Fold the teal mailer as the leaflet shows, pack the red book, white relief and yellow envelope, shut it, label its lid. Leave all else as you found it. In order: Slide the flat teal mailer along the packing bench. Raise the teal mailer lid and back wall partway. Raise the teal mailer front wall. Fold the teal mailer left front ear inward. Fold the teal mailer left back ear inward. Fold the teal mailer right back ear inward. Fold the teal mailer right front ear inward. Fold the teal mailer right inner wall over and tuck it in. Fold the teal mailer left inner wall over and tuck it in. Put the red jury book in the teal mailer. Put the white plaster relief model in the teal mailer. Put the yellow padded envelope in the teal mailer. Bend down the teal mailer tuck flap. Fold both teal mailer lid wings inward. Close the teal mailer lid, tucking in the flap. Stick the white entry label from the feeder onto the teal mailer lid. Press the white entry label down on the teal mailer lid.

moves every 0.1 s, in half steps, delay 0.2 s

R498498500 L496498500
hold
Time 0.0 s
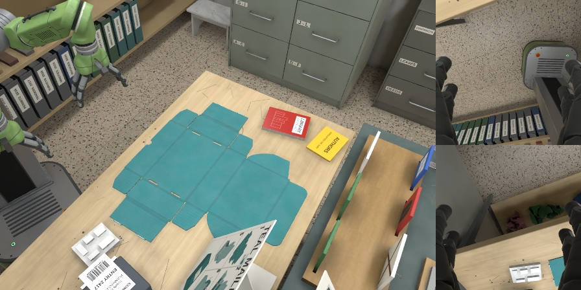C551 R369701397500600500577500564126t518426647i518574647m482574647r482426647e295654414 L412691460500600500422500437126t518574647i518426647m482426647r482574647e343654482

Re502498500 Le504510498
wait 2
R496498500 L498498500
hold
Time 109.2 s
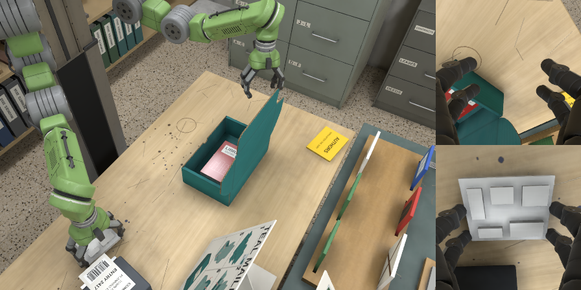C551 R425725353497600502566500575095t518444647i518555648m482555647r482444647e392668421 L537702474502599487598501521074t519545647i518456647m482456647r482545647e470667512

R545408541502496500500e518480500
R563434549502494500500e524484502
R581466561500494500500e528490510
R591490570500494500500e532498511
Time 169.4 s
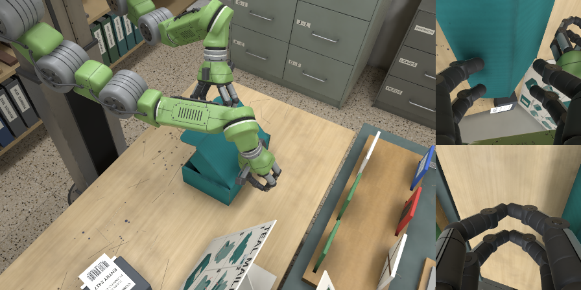C551 R538718397535594499419531549000t518494645i518505646m482506645r482495646e443659423 L499682426499587451582473449056t518536646i518464646m482464646r482536646e453665506

R492532510t500502499 L498508500
R492516502 L498524500
L498538500
L498542502i500500501
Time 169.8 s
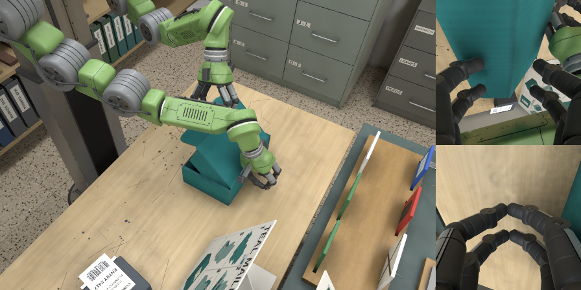C551 R538725400535594499419531549000t518493646i518506646m482507646r482494646e442662425 L499684426499587451582473449055t518536646i518465646m482464646r482536646e453666506

L498542502498500496500t500499500i500502500m500502500r500499500
L498540500496500492500t500495499i500509499m500508499r500492499
L496538500492500486500t500490499i500516498m500514498r500486498
L496534500486500480500t500494499i500512498m500510498r500490498
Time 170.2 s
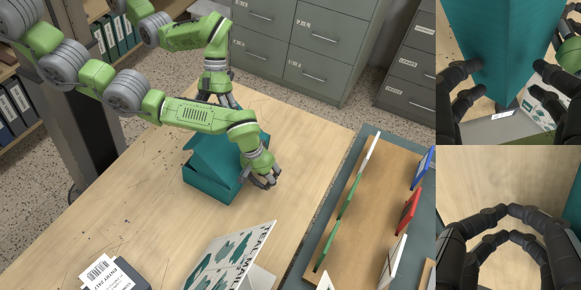C551 R538725400535594499419531549000t518493646i518506646m482507646r482494646e442662425 L499693426500587450581471449055t518534646i518464646m482466646r482534646e451671508

L494536502482500474500t500499500i500507499m500502500r500498500
L492536504479500468500t500503501i500499501m500494502r500506502
L488536508483500470500i500498502m500494502r500505502
L484536510t500501501i500499502
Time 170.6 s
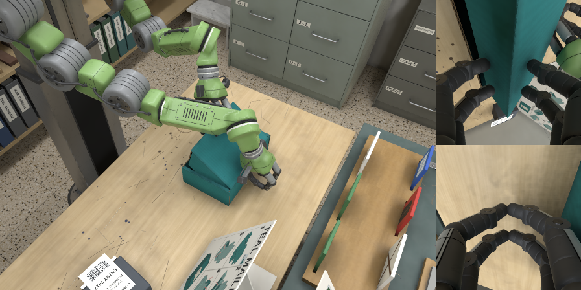C551 R538725400535594499419531549000t518493646i518506646m482507646r482494646e443662425 L498699426514579441575452454044t518530646i518470645m482473646r482527645e442680516

L486530508500500502500t500500501i500500501r500502500
L492518504510500520500m500499500
L496508502519500532500i500503500r500501500
L494506502523500536500
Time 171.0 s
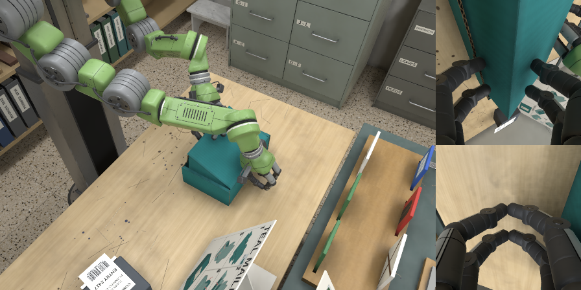C551 R538725400535594499419531549000t518493646i518506646m482507646r482494646e443662425 L496705428515579440574451454050t518533647i518467647m482470647r482531646e439683520

L492520504521500532500t501497500i500501499
Rm500498499 L492530504512500522500t501496499
L490538506508500512500
L492536506t500496499
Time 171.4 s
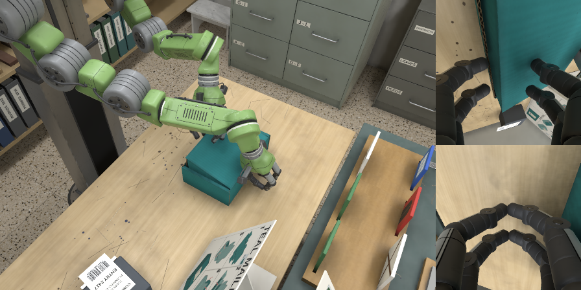C551 R538725400535594499419531549000t518493646i518506646m482507646r482494646e442662425 L495708428498587451582473449048t519533647i518469647m482469647r482531646e446678513

L494526504
L496514502t500496500
Lt500496500
hold
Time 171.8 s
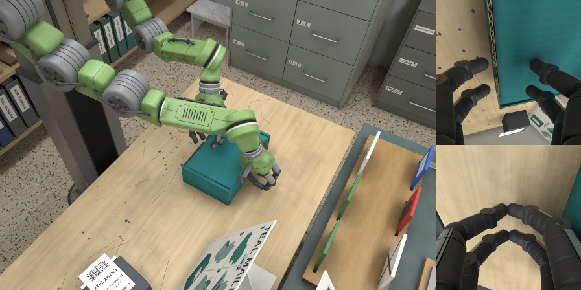C551 R538725400535594499419531549000t518493646i518506646m482507646r482494646e442662425 L494713429497588452582475449047t518532647i518469646m482469647r482531646e446679514

hold
R502466484 L502482508500496506500t500493500i500505500m500506500r500495500
R503436466 L514458520502492510500t500488500i500511500m500511500r500489500
R487424444t500498499i500501499m500502499r500499499 L543452541502480516500t500488500i500512500m500512500r500488500
R461436431t500491500i500509500m500509500r500491500 L565468565502466522500t500495500i500512500m500511500r500488500
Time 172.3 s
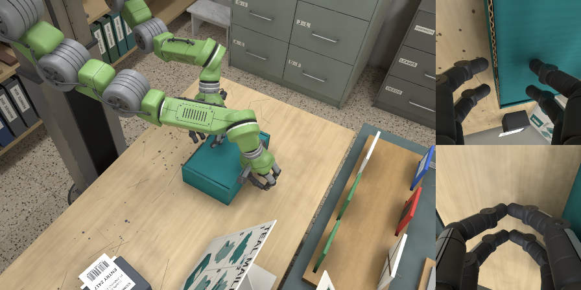C551 R538721398535594498419531549000t518493646i518506646m482507646r482494646e443659423 L495710430496588452584477451040t518527647i518471646m482472647r482529646e447677513

R447440421t500487501i500515501m500513501r500485501 L577478577502460526500t500494500i500505500m500505500r500495500
R445444419t500489501 L579480579504460528500i500504500m500504500r500496500
R445446419 L581480579504460528500t500495498i500505498m500506498r500495498
R443446425500500500500i500503500r500497500 L579480579504460526500t500499500i500502500m500502500r500498500
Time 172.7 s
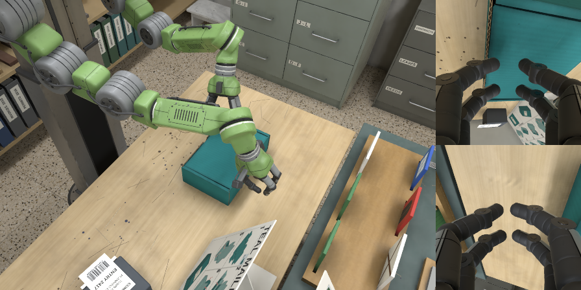C551 R531708383535594498419531549018t518482646i518516647m482516646r482484646e438657416 L509704443493588453596492471018t518517647i518483646m482483647r482517647e454672515

R431456461490502492500e450540499 L573482573504462524500
R418466503480506482500 L565482567502466522500
R407474532472506474500t500501500i500499500r500501500 L563482567502466522500
R405474538467508469500 L565480569504466522500
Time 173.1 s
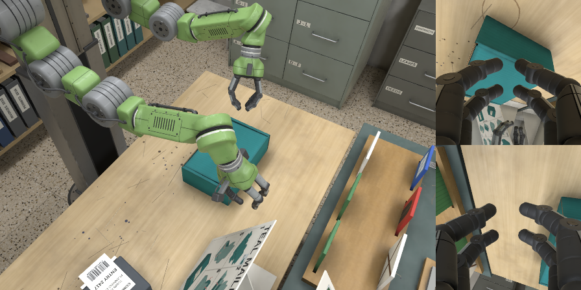C551 R518698371539592494421537549026t518479646i518521647m482520646r482479647e427665416 L525701459489587453599512499014t518515647i518485646m482486647r482515646e464665517

R403490538463508465500 L567482571504464522500
R401520534463508463500 L573482573504462524500
R408538530467506469500 L579482575504460526500
R444528517480504482500 L581482577504460526500
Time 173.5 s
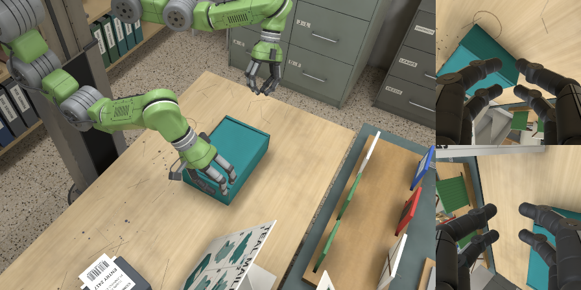C551 R499694378558576470436565540024t518480646i518520647m482520646r482480647e399684434 L539697473486586451593528524014t518515647i518485646m482485647r482515646e476656521

R482510506 L579482577504460526500e573454531
Re500502500 L581482579504458526500e577462533
Re502498498 L581482579504458526500e579466537
L579480579504460524500
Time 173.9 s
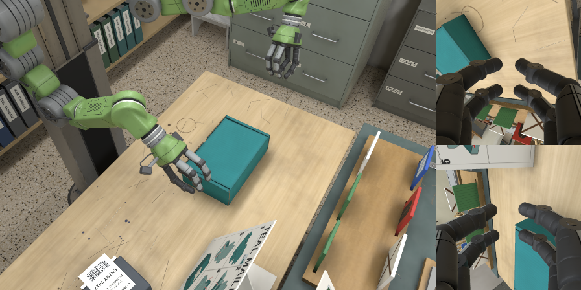C551 R489698380565565460444576533024t518480646i518520647m482521646r482480647e388689440 L556693489483584449574545549014t518515647i518485646m482485647r482515646e492646527

L567480569504464522500
L537486539504478512500
hold
hold
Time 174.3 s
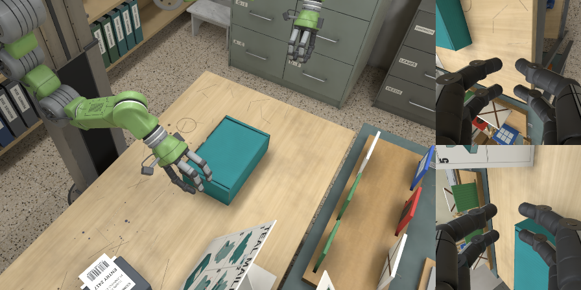C551 R490698381565565460444576533024t518480646i518520647m482521646r482480647e388689441 L572689505481582446549555567014t518515647i518485646m482485647r482515646e506636534

hold
hold
hold
hold
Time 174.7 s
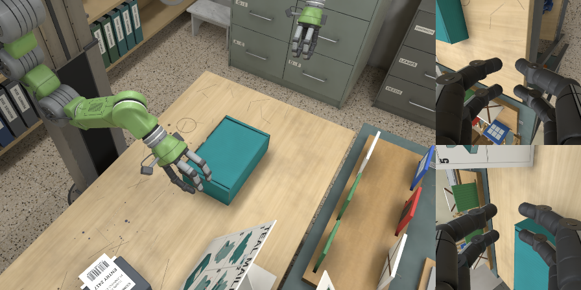C551 R489698380565565461444576533024t518480646i518520647m482521646r482480647e388689441 L572689505482583447549554568014t518515647i518485646m482485647r482515646e506636534

hold
hold
hold
B498495495
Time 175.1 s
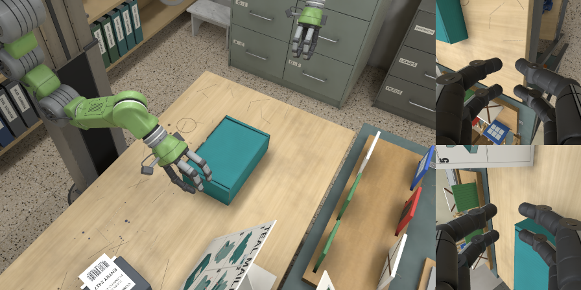C551 R490698381565565460444576533024t518480646i518520647m482521646r482480647e388689441 L573690505482583447549554568014t518515647i518485646m482485647r482515646e506636534

B493484485
R494500498500500498500 B486470472
L486490490 B480458460
B476450453
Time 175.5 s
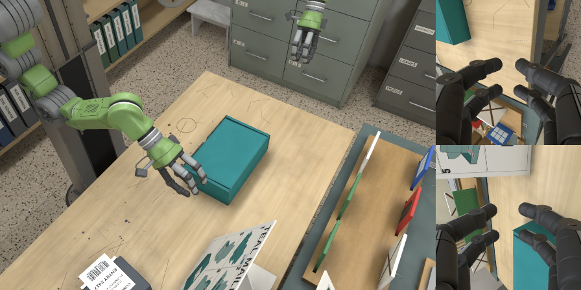C551 R481698374563565457445576535024t518480646i518520647m482521646r482480647e380689437 L569691495480582447551555566014t518515647i518485646m482485647r482515646e502636525

B474446450
R496498500 B475449452
B479456458
B484468468
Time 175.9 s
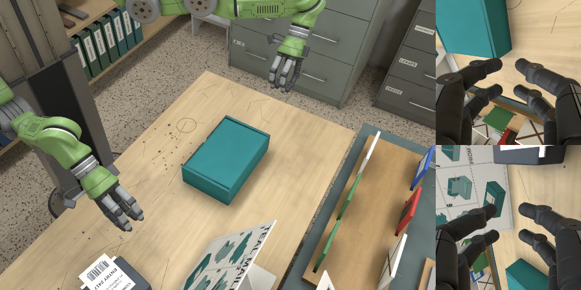C551 R439698348558564450452577543024t518480646i518520647m482521646r482480647e350689427 L543689455473583451561554559014t518515647i518485646m482485647r482515646e484636497

B491481481
hold
hold
hold
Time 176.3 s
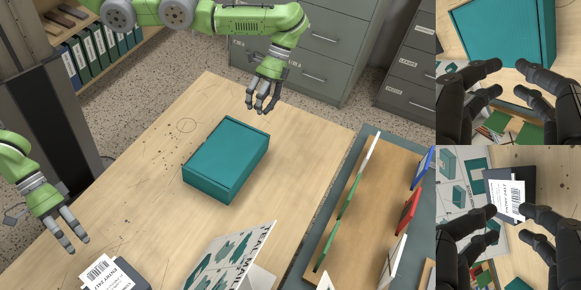C551 R421698340554564446455577546024t518480646i518520647m482521646r482480647e338689423 L531689440471583453564554555014t518515647i518485646m482485647r482515646e475636485

hold
hold
hold
hold
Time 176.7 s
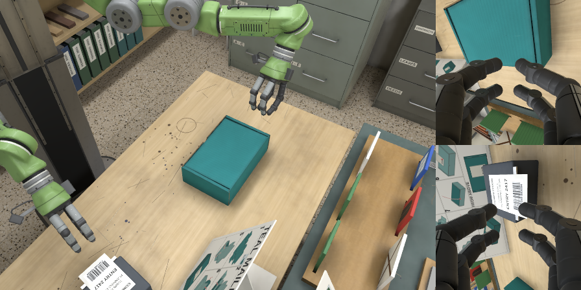C551 R423698341554565446454576545024t518480646i518520647m482521646r482480647e338689424 L534690441470583453564554555014t518515647i518485646m482485647r482515646e476636485

hold
hold
hold
R504522492
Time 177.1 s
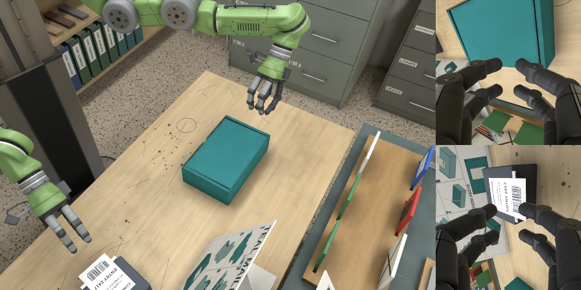C551 R422698340554564446454576545024t518480646i518520647m482521646r482480647e338689423 L533689441470583453564554555014t518515647i518485646m482485647r482515646e475636485

R508546482
R510560478
R512558478
R516548478
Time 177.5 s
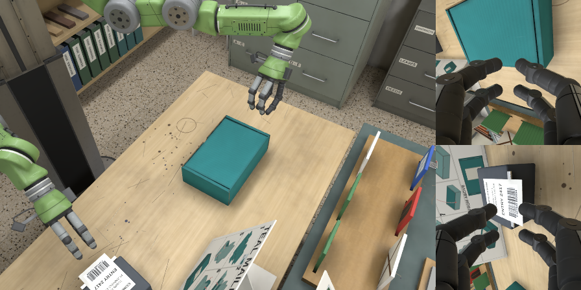C551 R425706337554565446454576546024t518480646i518520647m482521646r482480647e339691423 L533689441470583453564554555014t518515647i518485646m482485647r482515646e475636485

R518534478
R520518478
R518506480t500502500i500497500m500498500r500503500
R510500488t500504500i500495500m500495500r500505500
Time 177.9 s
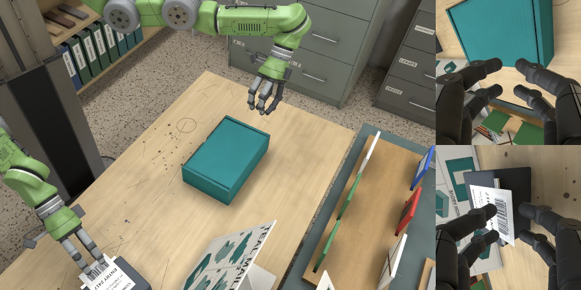C551 R429714332554565446454576546024t518480646i518520647m482521646r482480647e342692420 L533690441470583453564554555014t518515647i518485646m482485647r482515646e475636485

R500498498t500504500i500495500r500505500
R494498502t500504500i500494500m500495500r500505500
R494498504t500504500i500494500m500495500r500505500
R494498504t500504500i500494500m500495500r500505500
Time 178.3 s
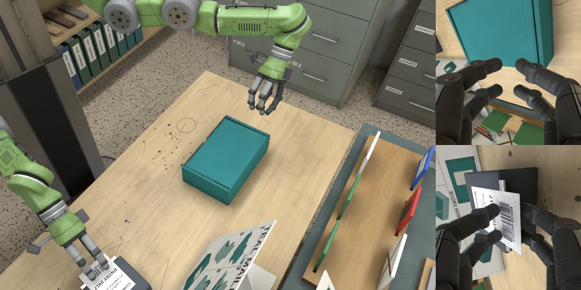C551 R430714331554564446454576545014t518484646i518514647m482516647r482485647e343691418 L533690441470583453564554555014t518515647i518485646m482485647r482515646e475636485

Rt500504500i500494500m500495500r500505500
R494498502t500504500i500494500m500495500r500505500
Rt500504500i500495500m500495500r500506500
R494498502t500502500m500495500r500501499
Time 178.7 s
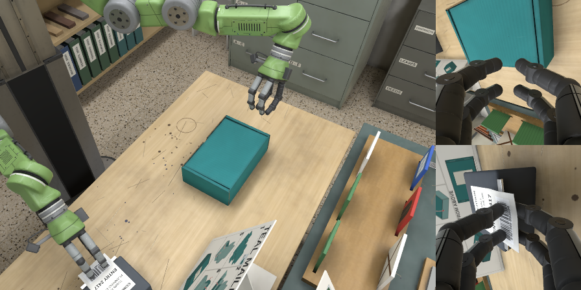C551 R430714332554564446454576545003t518489646i518508647m482510647r482490647e342691419 L533690441470583453564554555014t518515647i518485646m482485647r482515646e475636485

Rt500502499i500494497m500496498r500506497
Rt500508496i500485493m500487494r500516493
Rt500515493i500478488m500480489r500524488
Rt500517492i500477487m500479488r500526486
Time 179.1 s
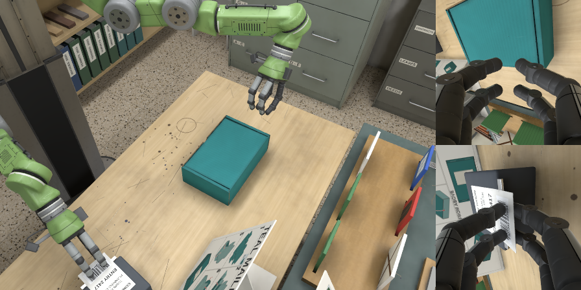C551 R429714332554564446455577545000t518490646i518505647m482506646r482491647e342691419 L533690441470583453564554555014t518515647i518485646m482485647r482515646e475636485

R494504502t500516492
Rm500481489
hold
L494496500
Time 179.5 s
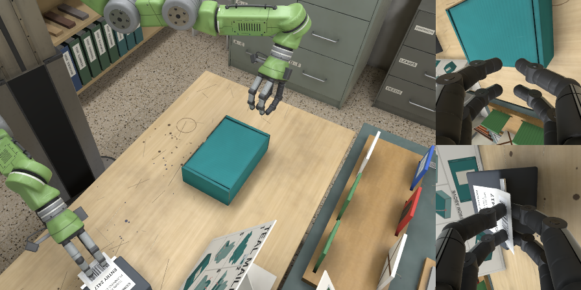C551 R430713332554564445455577545000t518492646i518503646m482505645r482492646e342691419 L533689441470583453564554555014t518515647i518485646m482485647r482515646e475636485

hold
L494496500
L494496500
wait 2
R490490506
R486474510
R480450514
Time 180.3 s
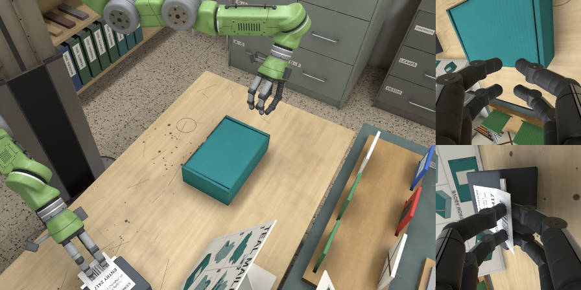C551 R429712332554564445455577545000t518492646i518503646m482505645r482493646e342691419 L533689441470583453564554555014t518515647i518485646m482485647r482515646e475636485

R480428514t500516491i500481489m500482490r500523487
R480416514
R486414518500498500500
R507424534500498498500
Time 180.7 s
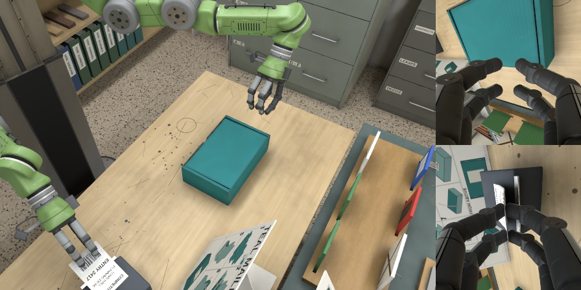C551 R425699335554564446455577545000t518492646i518503646m482504645r482494646e341689420 L532689441470583453564554555014t518515647i518485646m482485647r482515646e475636485

R529442554500498498500
R551468569498496498500
R565490579496494496500
R573504583498494494500
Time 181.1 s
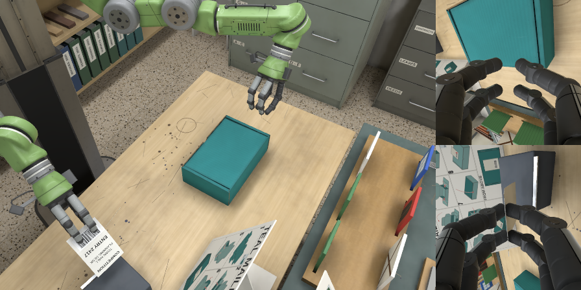C551 R431687345556563446454578544000t518492646i518503646m482504645r482494646e343686420 L533689441470583453564554555014t518515647i518485646m482485647r482515646e475636485

R573506583498494494500
R573504581498494496500
R573504581498494496500
R573504581496494496500
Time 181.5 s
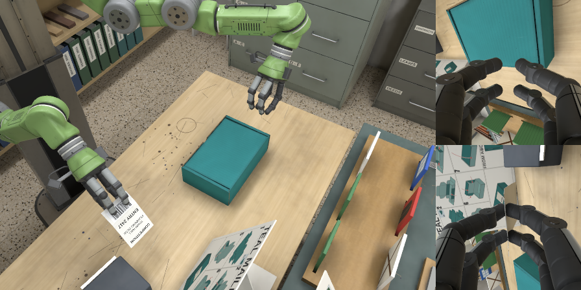C551 R447688362560560447455580540000t518492646i518503646m482504645r482494646e347687423 L533689441470583453564554555014t518515647i518485646m482485647r482515646e475636485

R573506581496494496500
R573504581498494494500
R573504583498494494500
R573502583
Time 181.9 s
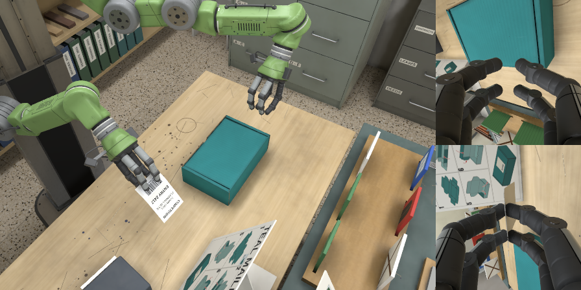C551 R464689379563557447456582537000t518492646i518503646m482504645r482494646e355686426 L533689441470583453564554555014t518515647i518485646m482485647r482515646e475636485

R573502583498496496500
R571504581496494496500
R571506581496494496500
R573502581498494494500
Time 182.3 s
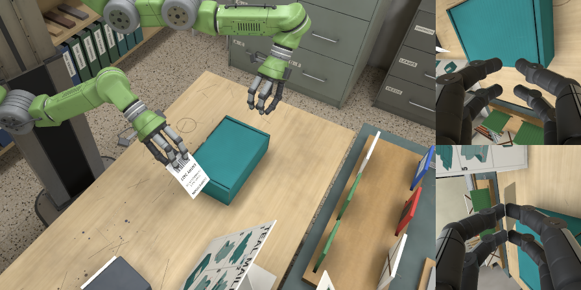C551 R480690397566554448457584533000t518492646i518503646m482504645r482494646e366683430 L533689441470583453564554555014t518515647i518485646m482485647r482515646e475636485

R573502581498494494500
R571502581498494496500
R567502577498496496500
R541500549
